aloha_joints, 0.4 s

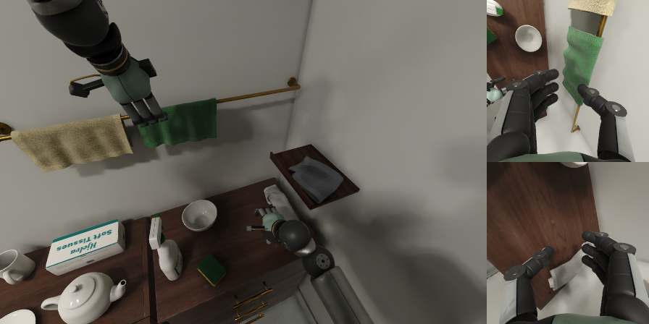R joints -11 11 -12 121 -16 -67 35, 515 -139 152, 63 16 -76, 78 -7 63, 45, tips 0 -32 145, 23 31 147, 0 30 147, -23 30 146. L joints 147 30 -122 106 -63 17 -4, 606 146 585, 53 -7 -84, 83 21 51, 30, tips 0 25 145, 23 -23 146, 0 -23 147, -23 -23 146. Torso joints 876. Base. Head -8 42. Camera 137 -11 810, 74 -10 -67, -14 -99 0
[2.573, 0.524, -2.128, 1.843, -1.092, 0.295, -0.073, 0.24, 0.000, 0.025, 0.145, 0.023, -0.023, 0.146, 0.000, -0.023, 0.147, -0.023, -0.023, 0.146, -0.184, 0.184, -0.213, 2.118, -0.277, -1.169, 0.604, 0.35, 0.000, -0.032, 0.145, 0.023, 0.031, 0.147, 0.000, 0.030, 0.147, -0.023, 0.030, 0.146, 0.876, 0.000, 0.000, 0.000, -0.140, 0.732]

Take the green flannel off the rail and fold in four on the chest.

[2.565, 0.527, -2.145, 1.821, -1.091, 0.277, -0.101, 0.24, 0.000, 0.025, 0.145, 0.023, -0.023, 0.146, 0.000, -0.022, 0.147, -0.023, -0.023, 0.146, -0.095, 0.262, -0.329, 2.132, -0.091, -1.102, 0.555, 0.36, 0.000, -0.032, 0.145, 0.023, 0.031, 0.146, 0.000, 0.031, 0.147, -0.023, 0.030, 0.146, 0.876, 0.000, 0.000, 0.000, -0.139, 0.732]
